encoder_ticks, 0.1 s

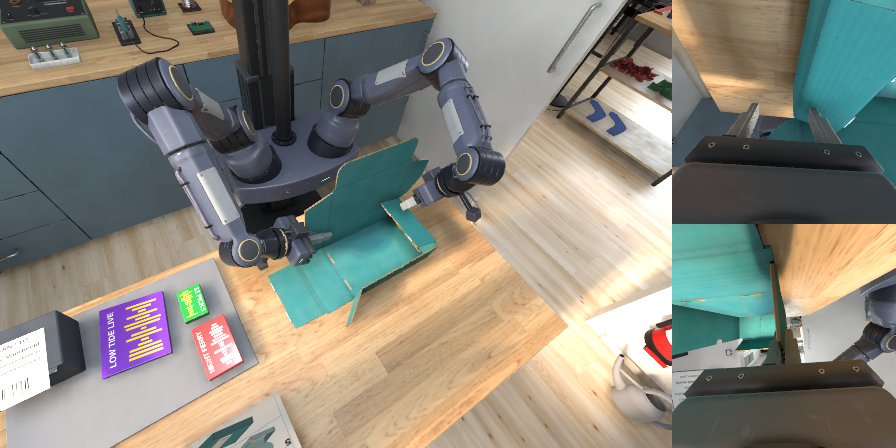R joints 15 32 3 100 47 69 51, 458 -108 66, -2 91 -41, -100 -2 1, 3. L joints 0 46 25 61 -25 106 29, 492 143 107, -41 -1 -91, 4 -100 0, 71. Torso joints 387. Base. Camera 795 -349 714, -45 36 -82, 50 86 10
2215,2416,2078,3188,2578,2837,2630,3,2043,2568,2331,2747,1759,3253,2378,71,387,0,0,2048

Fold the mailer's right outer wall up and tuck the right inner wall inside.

2216,2421,2076,3191,2575,2830,2626,0,2041,2577,2329,2744,1759,3251,2380,32,386,0,0,2048
